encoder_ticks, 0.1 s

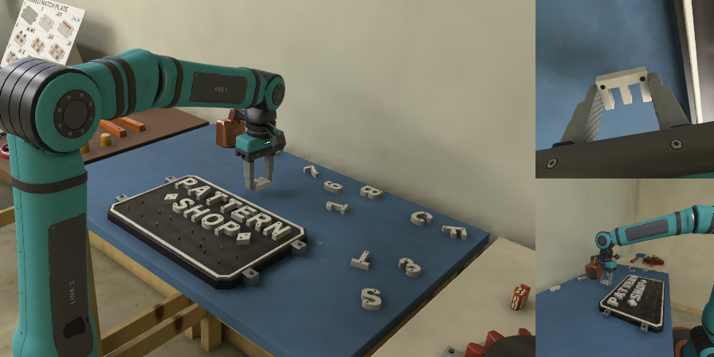R joints 14 0 106 0 74 -77, 630 -146 40, 0 0 -100, -89 46 0, 46. Camera -516 -557 652, 85 29 -44, 34 -94 4
2212,2048,3255,2049,2888,1175,46

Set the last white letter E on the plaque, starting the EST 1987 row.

2195,2020,3254,2049,2918,1370,37
